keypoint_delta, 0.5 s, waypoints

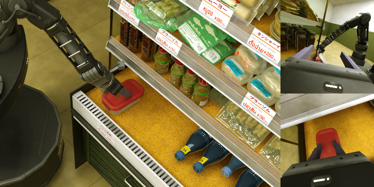R 34 1310 1129, 44 81 40, 65 3 -76, 47. L -89 1056 1392, 8 11 -99, -100 -5 -8, 110. Camera 1392, 6 76 65, 100 -8 0

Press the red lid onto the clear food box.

R500503503503506489497502495 L501500500499500500499500500
